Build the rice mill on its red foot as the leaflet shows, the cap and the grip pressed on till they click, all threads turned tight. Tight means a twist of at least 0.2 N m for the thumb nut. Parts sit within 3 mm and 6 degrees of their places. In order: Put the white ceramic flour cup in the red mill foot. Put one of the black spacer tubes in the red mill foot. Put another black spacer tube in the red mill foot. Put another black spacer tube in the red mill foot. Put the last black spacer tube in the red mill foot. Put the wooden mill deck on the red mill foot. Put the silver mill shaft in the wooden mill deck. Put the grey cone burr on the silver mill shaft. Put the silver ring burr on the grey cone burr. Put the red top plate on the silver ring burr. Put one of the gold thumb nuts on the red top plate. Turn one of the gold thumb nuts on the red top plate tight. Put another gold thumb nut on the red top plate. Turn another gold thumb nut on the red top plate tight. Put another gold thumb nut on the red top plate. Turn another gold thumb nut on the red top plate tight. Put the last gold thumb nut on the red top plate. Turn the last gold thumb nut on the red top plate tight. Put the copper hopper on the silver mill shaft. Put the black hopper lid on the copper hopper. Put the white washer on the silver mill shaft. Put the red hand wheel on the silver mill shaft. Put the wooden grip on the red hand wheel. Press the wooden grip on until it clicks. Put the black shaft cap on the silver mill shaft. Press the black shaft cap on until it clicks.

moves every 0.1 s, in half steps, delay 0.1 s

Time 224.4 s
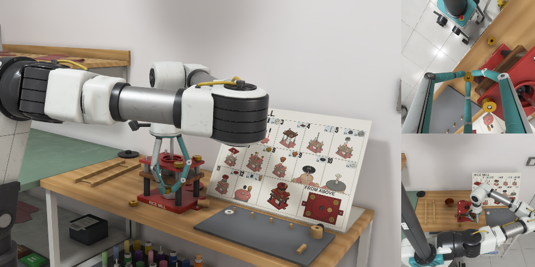C513 R478592514500600500544500590019t500486697i513507698m484509699e515530434

R468386550498472500500e522478589
R457404568498462500500
R452416580498456500500
R448426585500454500500
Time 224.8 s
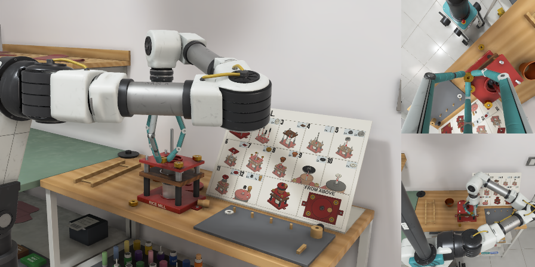C513 R473576523500600500528500596019t500486697i513507698m484509699e518527452

R446438585500452500500e504472622
R448478583500452500500e499474600
R452522574500456498500e496490582
R465550554500468500500i479493492m521488491e496510550
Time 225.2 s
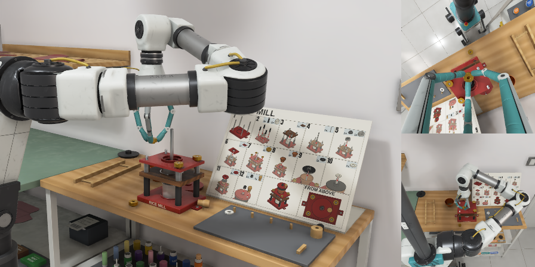C513 R465570536500600499501501600019t500486697i513507698m484509699e518523471

R478554533502482500500
R489538515
hold
hold
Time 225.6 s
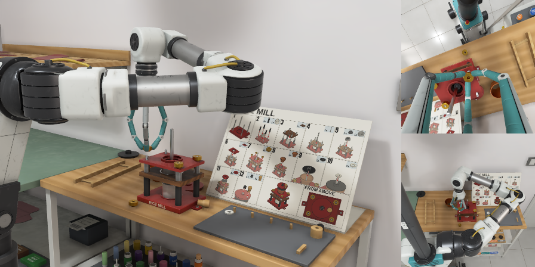C513 R463578541500600500493500600019t500486697i513507698m484508698e518525476

R496502500
hold
hold
hold
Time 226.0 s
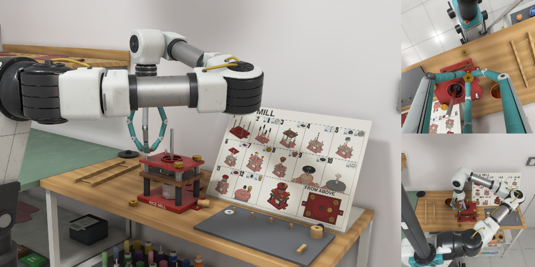C513 R462578541500600500493500600019t500486697i513507698m484508698e518525475

hold
R496500498t500511497m522489492
R494504496
R494508496
R496512496
R496512498
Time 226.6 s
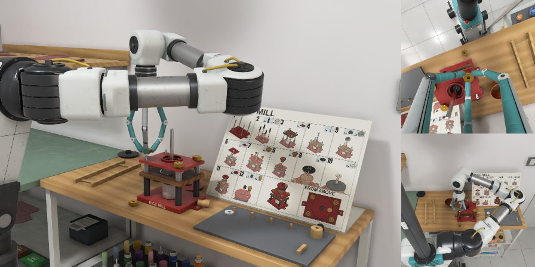C513 R462579540500600500494500600019t500486698i513507698m484509699e518526475

R496514498
R496512498
R496510500
R496506500
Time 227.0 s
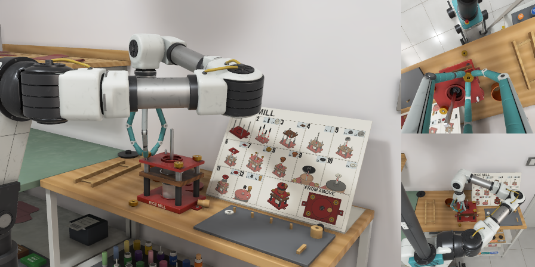C513 R462582540500600500494500600019t500486698i513508698m484509699e518527475

R496502500
hold
R496498500
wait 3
Rt500510497m523489491
hold
R496498500500504500500
R496498500500542498500m522490491
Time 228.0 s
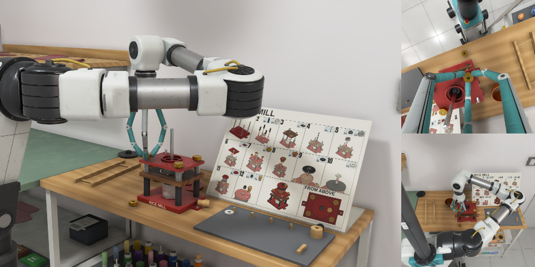C513 R462582540500600500494500600019t500486698i513507698m484509699e518527475

R494498500500588494500
R494498500502626492500
R492498502504644492500e498486508
R494498502506650494500i479494493m521489492
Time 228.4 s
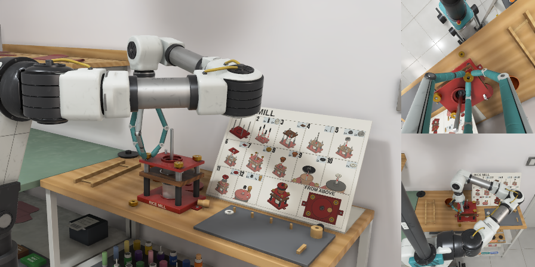C513 R462582540503600500539499592019t500486698i513507698m485510699e518526477

R496498502506652496500
R498498500508652498500
R498498500508652500500t499509497i479495492m521487491
R500498500508652500500e501494486
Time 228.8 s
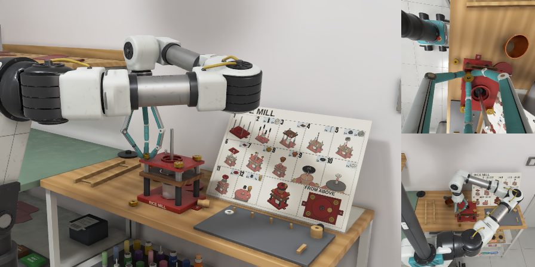C513 R462582541505600500594495533019t500486698i514507698m485510699e518525478

R500498500508652500500
R500498498508652500500
R500498498508652500500
R500498498508652500500e501494486
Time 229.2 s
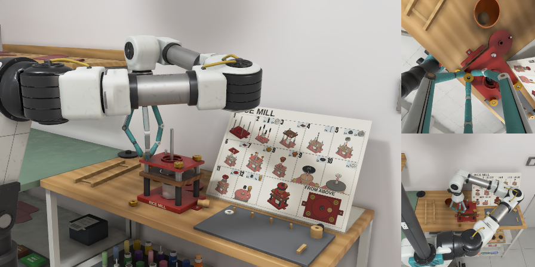C513 R462582541505600500587496451019t500486698i514507698m485509698e518524477

R500498496508652500500
R498498496506652500500
R498498496506652500500
R498498496506652500500e501492488
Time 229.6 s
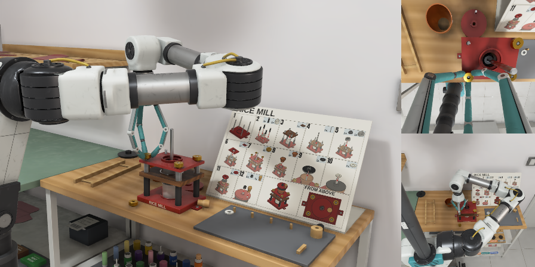C513 R463582541504600500522499402019t500485698i514506698m485509698e518523476

R498498494508652500500i478497492m520487491
R496498494508652500500
R496498494508652500500m520488492
R496498496506652500500e502494490
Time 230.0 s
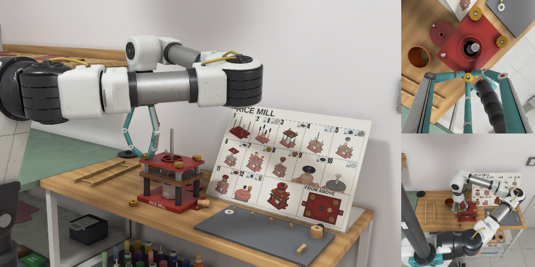C513 R463582541504600501442503419019t500484698i513506698m485508698e518522475

R496498496506652500500
R494498496506652500500
R494498496506652500500t500508498i484496495m517492494e500492494
R494498498508652500500t500503499i494499498m507497498
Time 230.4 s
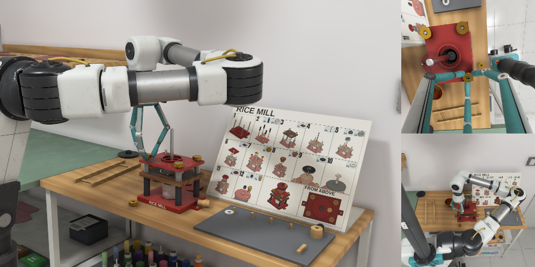C513 R463582540505600500401505490019t500484698i513507698m484507698e518521475

R494498498506642500500t500499500i501500500m501500500
R494498500504570500500t500499500i501501500m499500500
R496498502498478500500t500498500i501502500m499500500
R496498502496404500500t500498500i501502500e502504492
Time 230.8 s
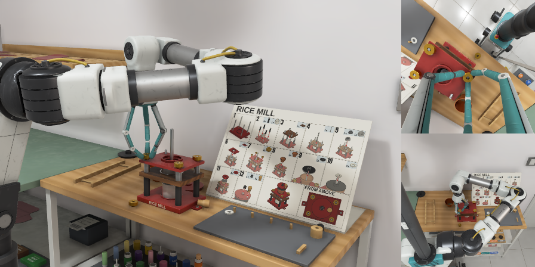C513 R462582540505600500414504551023t500483698i514507698m482509699e518520475

R498498502494368500500i501501500
R496498500494356500500
R496498500494352498500
R498498500492352498500e502510496
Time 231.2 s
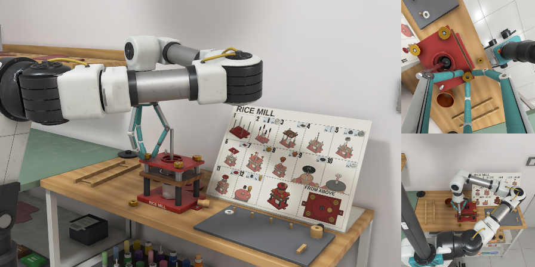C513 R462582540504600500401504484025t500481698i515509698m482509699e518521476

R498498500492350498500
R496496500492350500500
R496498500494350500500e502506490
R496498500494352500500
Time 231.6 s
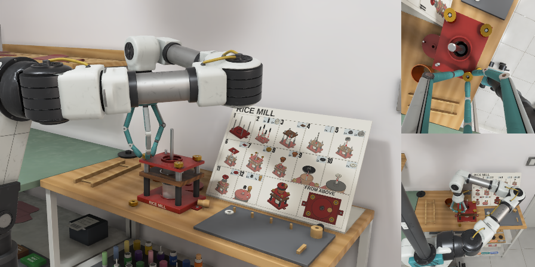C513 R462582540505600500445502416025t500481698i516509698m482509699e518522476

R498498500494352500500
R496498498494352500500
R498498500492350500500
R498498500494350498500e502506492
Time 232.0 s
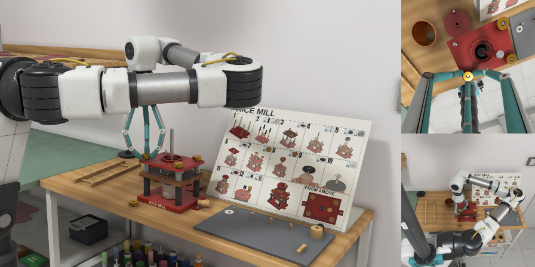C513 R462582540504600500524499403026t500481698i516510698m482509699e518524476

R496498500492350498500i499498500
R496496498494350498500
R496498498492352500500
R496498500492352500500i499498499e502506494
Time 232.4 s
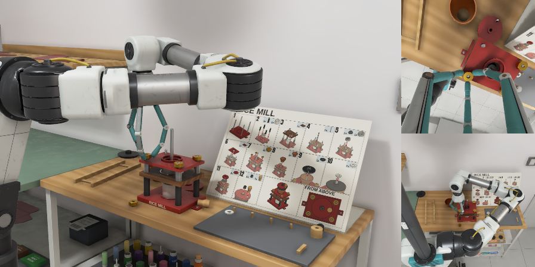C513 R462582540505600500583496444026t500481698i516510699m482509699e518524477

R496498500492352500500
R496498498492350500500
R496498498492350500500
R496498498492350500500i498498499
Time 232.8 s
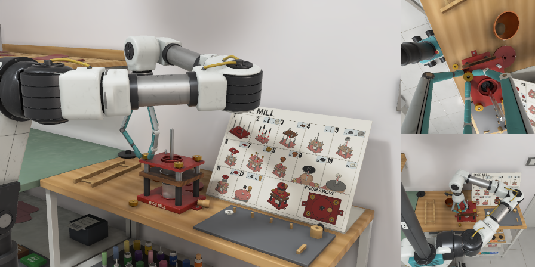C513 R462582540505600500594495533026t500481698i517509698m482509699e518525477

R496498500494350500500e502506490
R496498500494350500500
R496498498494352500500t500500501i503501501m501501501
R498498498492352500500t500502501i503502502m503500501
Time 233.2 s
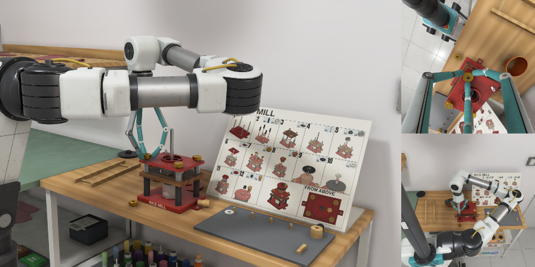C513 R462582541505600500540498592025t500481698i516508698m482509699e518526477

R498498500492356498500t500503501m504499501e502504494
R498498500494392498500t500501500i498499500m503499499
Rt500505498i490495497m509495496
R496496500500474500500t500511495i484491494m515492493
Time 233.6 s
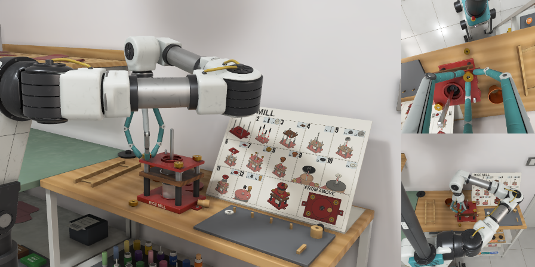C513 R462583540505600500469502595024t500483699i517509699m484509700e518527478

Rt500509497i489494496m514493495
R496496500
hold
R496496500500522500500
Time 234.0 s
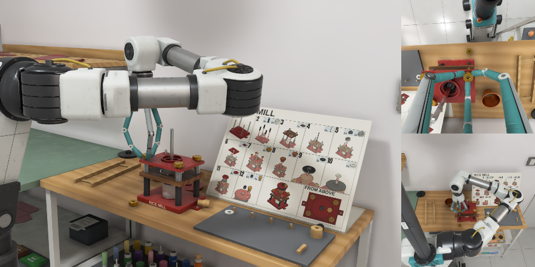C513 R462583540505600500463502593020t500484698i514508698m485508699e518527477

R496496500502568500500
R496496500504614500500
R494496500506644500500
R494496500508654500500e502492490
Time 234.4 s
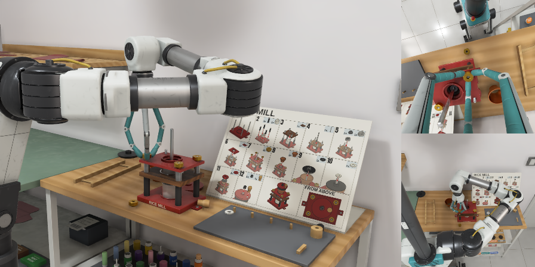C513 R462583540505600500501500600020t500484698i515507698m486509699e518527478

R494496500508658500500i488497496m512491495
R496496500508660500500
R496496500508660500500
R496496500508660500500e501494488
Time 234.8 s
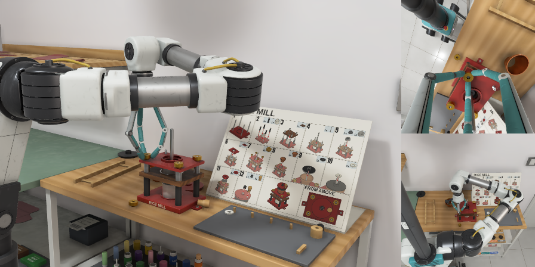C513 R462583541505600500577497564020t500485698i514508698m485508699e518526478

R496496500508660500500
R496496500508660500500
R498496500508660500500e501490486
R498496500508660500500
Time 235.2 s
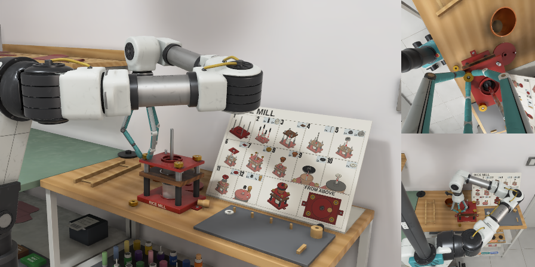C513 R462583541504600500598496481020t500485698i515508698m485509699e518525477

R498496498508660500500
R498496498508660500500
R498496498508660500500
R498496498506660500500t500507498i487497496m511491496e500488490
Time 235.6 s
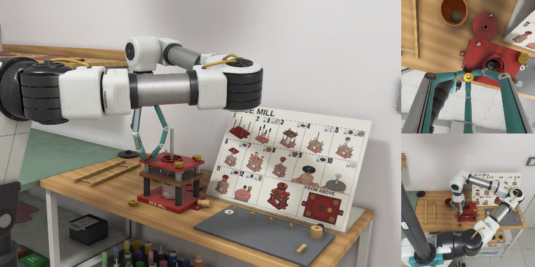C513 R462583541504600500547498412020t500485698i515507698m486509699e518524476

R496496498506660500500
R496496498506660500500
R496496498508660498500
R496496498508660498500t500509497i485496495m513490495
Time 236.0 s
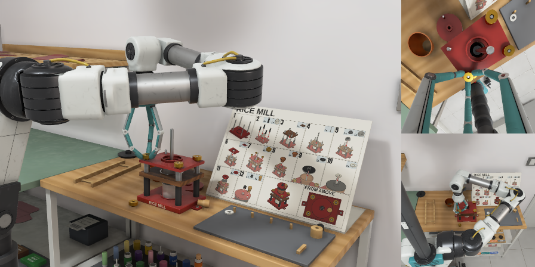C513 R463583541504600500461502408020t500484699i515507698m486508699e518522476

R496496498508660500500t500511496i483495494m515489494e500492490
R496496498508660500500t500508497i487498496m511492496
R496496498508660500500t500509497i485497495m513491495
R496496498508660500500t500505498i492498497m507495497
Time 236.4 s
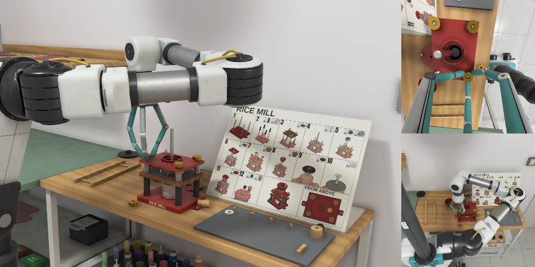C513 R463583541505600501404505472020t500484698i514508698m485507699e518521476

R496496498508660500500t500501500i500499500m501500500e500492492
R496496500506618500500t500499500i501500500m500501500
R496496500500528500500t500499500i501501500m499500500
R496498502496440500500t500498500i501502500m498500500
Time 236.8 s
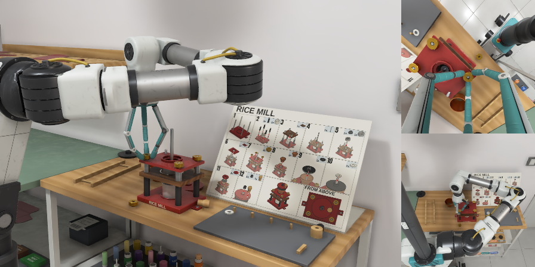C513 R463583540505600500412505547023t500483699i516507699m484510699e518520476

R496498500494382500500t500498500i501502500
R496498500494360500500e502506490
R496498498492354500500i501500500
R496498498492352500500
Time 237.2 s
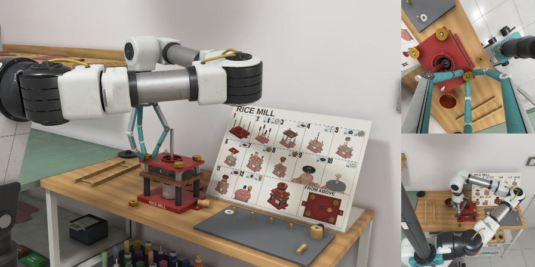C513 R462583541505600500401505490027t500480699i517509699m482509699e518521476

R496498500492350500500t500499500i501501500m499501500
R498498500494350500500t500498500
R498498500494350500500e500508494
R498498498494352500500
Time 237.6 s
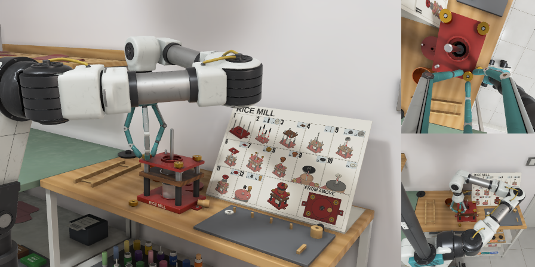C513 R462583541504600500440502420029t500479699i518510699m482510699e518522476

R496498498494352498500t500499501i501501501
R496498500494352498500
R496498500494350500500m499501500e502506492
R498498500492350500500
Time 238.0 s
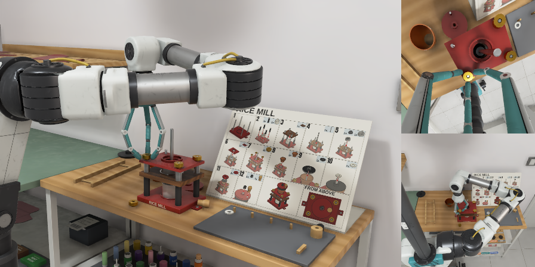C513 R462583541505600500517499402031t500478700i519511700m481510699e518523477

R498498498492350500500
R498498498494350500500
R496498500494352500500
R496496500494352500500e502504492
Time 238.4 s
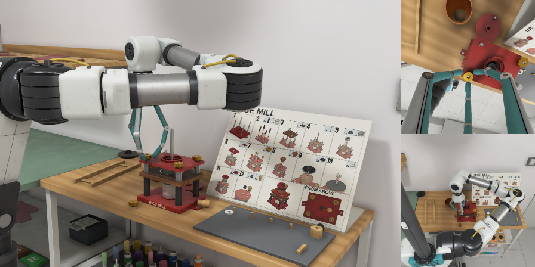C513 R462583541504600500585496447032t500478700i520511700m480511699e518525477

R496496500492352498500
R496498500492350498500
R496498500492350500500
R498498498492350500500
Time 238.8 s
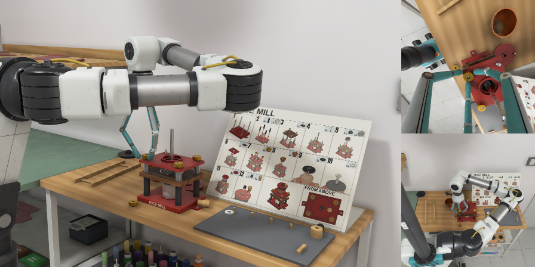C513 R462583541505600500596495526032t500478700i520511700m480511699e518525478

R498498498492352500500e502508492
R498498498494352500500
R496498500494350500500
R496498500494350500500t500506500i495498500m504498500e502506490
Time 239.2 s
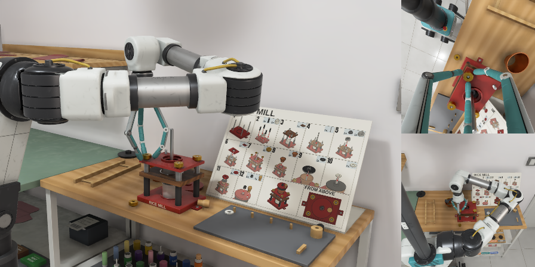C513 R462583541505600500546498589032t500478700i520511700m480511699e518527477

R496498500492350500500
R496498500494372498500t500505500i496497500m504498500
R496498500496416498500t500503499i497498499m503499499
R498498500498458500500t500509497i490494496m510494496
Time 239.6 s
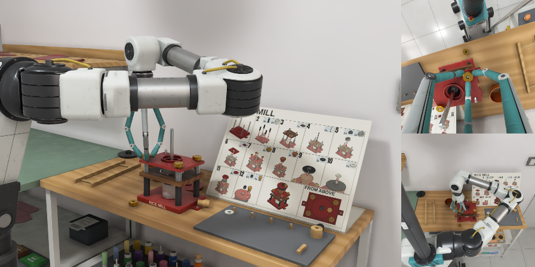C513 R462583541505600500471501596023t500483700i515509700m484509699e518527478

Rt500515494i482489492m517490493
R498496500500496500500t500516494i481488492m519489493
hold
R496496500500506498500
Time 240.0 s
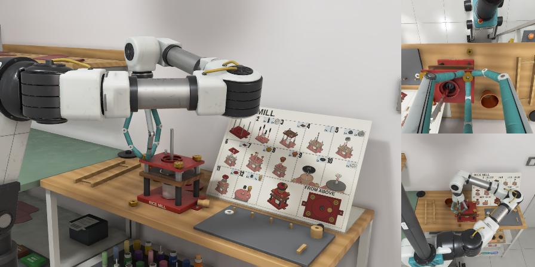C513 R462583540505600500460502592019t500485699i513508699m485509699e518528478

R496496500502542500500m519489493
R496496502504586500500e500492494
R496496502506622500500
R496496502508640500500i480491493m517488493
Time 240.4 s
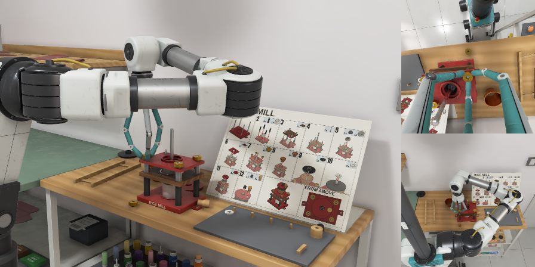C513 R462583541505600500485501599019t500485699i514507699m486509699e518527478

R496496502508646500500
R498496500508648500500e501494488
R498496500506650500500
R498496500506650500500
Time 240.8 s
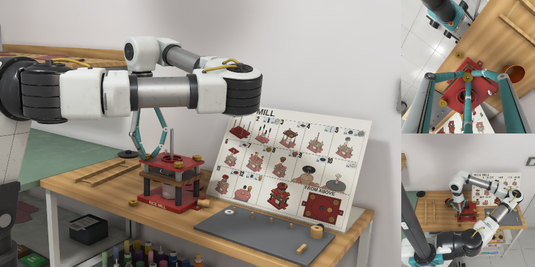C513 R462583541505600500561497579019t500484699i513508699m485509699e518526478

R498496500508650500500
R498496500508650500500e500492490
R498496500508650500500
R498496500508650500500
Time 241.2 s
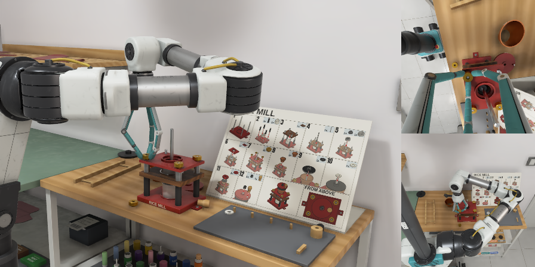C513 R462583541505600500600495508019t500485699i513508699m485509699e518525477

R498496500508650500500
R498496500508648500500t500514495i481490491m518487492e501494488
R498496500506648500500
R498496498506648500500
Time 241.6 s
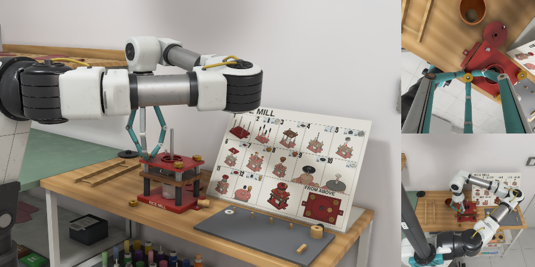C513 R463583541504600500573497432019t500485698i513508699m485509699e518524477

R498496498508650500500e499490488
R498496498508650498500
R496496498508650498500
R496496498508650500500
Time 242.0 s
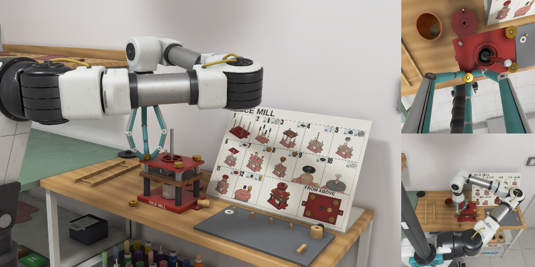C513 R463583541505600500500500400019t500485698i513508699m485509699e518523476

R496496498508650500500
R496496498508650500500i479491491e501494488
R496496500506650500500
R496496500506650500500
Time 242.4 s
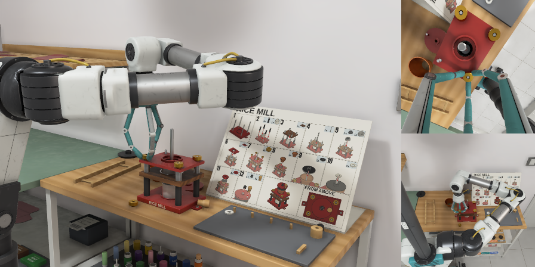C513 R463583541505600500426504433019t500485698i514508699m486509698e518522476

R496496500506650500500e500488492
R496496500508648500500t500511496i483492493m514489494
R496496500508648500500t500504499i494497498m505496498
R496496500506638500500t500499500i501500500m499500500
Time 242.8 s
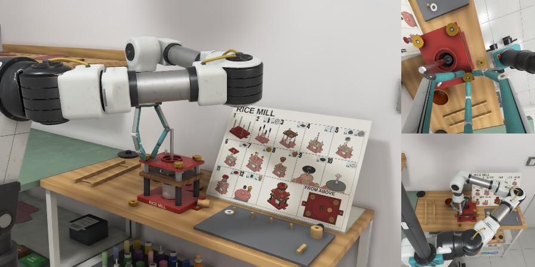C513 R463583540505600500400504509019t500484698i514508699m486509699e518520475

R496496502502568500500t500499500i501501500m499501500
R496498502498478498500t500499500i501501500m498500500
R496498500496404498500t500498500i501501500m498500500e500504496
R496498500494366498500i501501500m498501500
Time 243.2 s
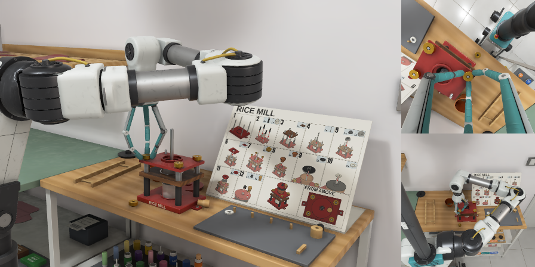C513 R462583541505600500408504538024t500482699i516510699m484510699e518521476

R498498500494354500500
R498498500492352500500
R498498498492352500500t500499500i502501500e503508488
R498498498492352498500t500498500m499500500
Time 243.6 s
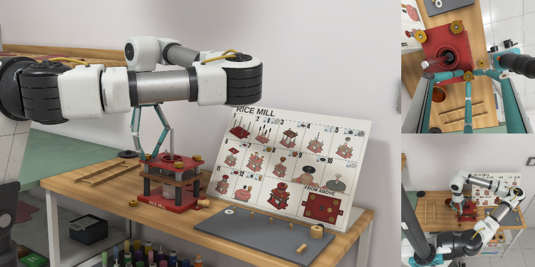C513 R463583541505600500408504461027t500481699i517510699m482511699e518522476

R496498498494352500500
R496498500494350500500m499500501
R496498500494350500500t500499501e502510492
R498498500494350498500
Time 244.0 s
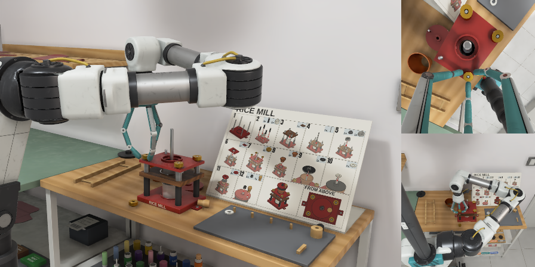C513 R462583541504600500467501406030t500479699i519511699m481511699e518523476

R496498500494352498500
R496498498492352500500e502508494
R496498498492352500500m499500500
R498496498492350500500
